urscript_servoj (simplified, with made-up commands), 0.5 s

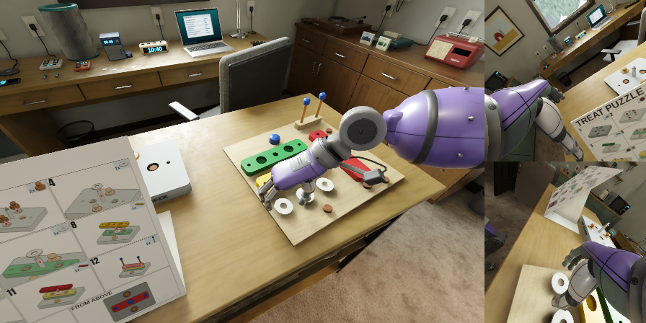R joints 99 90 -86 129 101 -44 -38, 364 -247 41, 0 -1 -100, 40 92 -1, 64, tips 15 7 124, 24 86 125, 6 86 126, -10 40 66. L joints 143 82 -70 105 89 -95 23, 453 398 348, 0 0 -100, -100 0 0, 96, tips 15 12 123, 21 -106 124, 4 -106 125, -13 -107 122. Torso joints 360. Base. Head -27 45. Camera 178 -37 441, 62 -32 -71, -46 -89 0
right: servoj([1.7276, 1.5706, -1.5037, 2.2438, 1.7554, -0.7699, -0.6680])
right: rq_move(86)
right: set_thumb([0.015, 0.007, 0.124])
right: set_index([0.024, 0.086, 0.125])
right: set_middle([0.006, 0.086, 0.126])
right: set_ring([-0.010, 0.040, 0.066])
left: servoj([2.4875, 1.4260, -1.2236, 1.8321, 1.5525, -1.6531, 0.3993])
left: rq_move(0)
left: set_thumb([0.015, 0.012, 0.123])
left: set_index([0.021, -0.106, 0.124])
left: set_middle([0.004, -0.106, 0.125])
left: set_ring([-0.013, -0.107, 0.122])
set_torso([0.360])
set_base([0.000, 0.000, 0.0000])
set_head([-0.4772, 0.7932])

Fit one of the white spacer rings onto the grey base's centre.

right: servoj([1.6882, 1.5490, -1.5278, 2.2123, 1.7437, -0.7173, -0.7011])
right: rq_move(136)
right: set_thumb([0.015, 0.017, 0.124])
right: set_index([0.024, 0.076, 0.125])
right: set_middle([0.006, 0.076, 0.126])
